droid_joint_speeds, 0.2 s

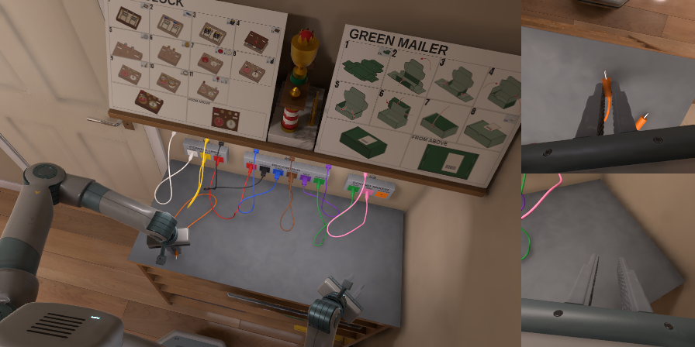R joints -14 22 20 134 2 -82 31, 466 -533 108, 62 -45 -64, -58 -81 0, 30. L joints 74 27 -106 119 62 -79 -64, 460 82 40, 7 2 -100, -31 95 0, 11. Torso joints 765. Base. Camera 81 -250 1285, 52 8 -85, 21 -98 4

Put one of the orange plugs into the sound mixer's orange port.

[0.00, 0.00, 0.00, 0.00, 0.00, 0.00, 0.00, 0.77, -0.14, -0.14, 0.16, -0.03, 0.07, -0.14, 0.75, 1.00, 0.000, 0.000, 0.000, 0.00]
